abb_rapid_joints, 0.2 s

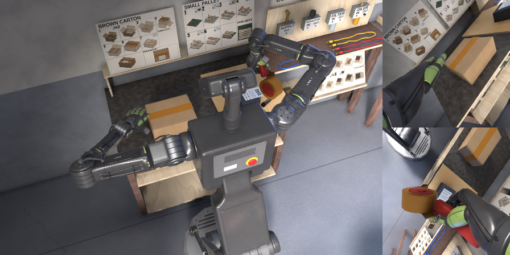R joints 108 60 -95 106 -90 97 140, 441 -346 351, 7 -70 -71, 17 71 -69, 9, tips 31 27 125, 21 59 125, 5 44 112, -12 29 85, -18 22 76. L joints 25 91 -46 126 56 -24 27, 413 307 201, 19 -9 -98, -88 43 -21, 29, tips 56 -104 74, 27 -143 97, 4 -153 102, -18 -145 97, -40 -124 85. Torso joints 469. Base. Camera -690 320 1481, 62 -15 -77, -31 -95 -6
T_ROB_R: MoveAbsJ [108.3,59.6,-95.0,106.3,-90.5,97.0,140.4], vmax, fine, tool0;
T_ROB_R: g_MoveTo 9.0;
T_ROB_R: Set_thumb [30.8,27.4,125.3];
T_ROB_R: Set_index [21.0,58.9,125.4];
T_ROB_R: Set_middle [5.0,43.8,112.3];
T_ROB_R: Set_ring [-12.0,28.5,85.0];
T_ROB_R: Set_little [-18.0,21.9,76.3];
T_ROB_L: MoveAbsJ [24.6,91.3,-46.4,126.2,56.0,-24.5,27.5], vmax, fine, tool0;
T_ROB_L: g_MoveTo 29.3;
T_ROB_L: Set_thumb [56.0,-103.9,74.1];
T_ROB_L: Set_index [26.7,-143.3,96.7];
T_ROB_L: Set_middle [4.2,-153.1,101.7];
T_ROB_L: Set_ring [-17.5,-144.8,96.9];
T_ROB_L: Set_little [-39.8,-123.5,84.7];
Set_torso [468.8];
Set_base [0.0,0.0,0.0];

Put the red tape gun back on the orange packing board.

T_ROB_R: MoveAbsJ [108.3,59.4,-94.9,105.9,-90.0,97.4,139.8], vmax, fine, tool0;
T_ROB_R: g_MoveTo 0.1;
T_ROB_R: Set_thumb [13.7,54.1,117.4];
T_ROB_R: Set_index [19.9,42.1,119.0];
T_ROB_R: Set_middle [5.0,37.1,107.5];
T_ROB_R: Set_ring [-12.3,25.3,78.7];
T_ROB_R: Set_little [-12.9,22.1,73.1];
T_ROB_L: MoveAbsJ [24.5,91.3,-46.5,126.3,55.9,-24.4,27.5], vmax, fine, tool0;
T_ROB_L: g_MoveTo 29.2;
T_ROB_L: Set_thumb [55.4,-103.5,74.1];
T_ROB_L: Set_index [27.0,-142.8,97.2];
T_ROB_L: Set_middle [4.1,-153.3,102.4];
T_ROB_L: Set_ring [-17.5,-145.2,96.6];
Set_base [-0.1,0.0,0.0];
